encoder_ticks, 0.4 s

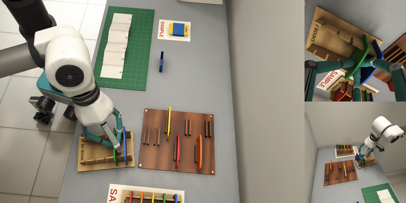R joints 10 45 -30 113 27 -89 13, 507 -373 66, 26 -17 -95, 90 41 17, 4, tips 0 -8 197, 6 7 198, -5 7 199. Torso joints 521. Base. Camera 649 -512 698, -13 42 -90, 94 33 2
2160,2563,1707,3333,2350,1037,2198,4,0,-8,197,6,7,198,-5,7,199,521,0,0,2048

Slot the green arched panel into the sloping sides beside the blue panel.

2164,2562,1707,3335,2350,1032,2199,4,0,-8,196,6,7,198,-5,6,198,521,0,0,2048
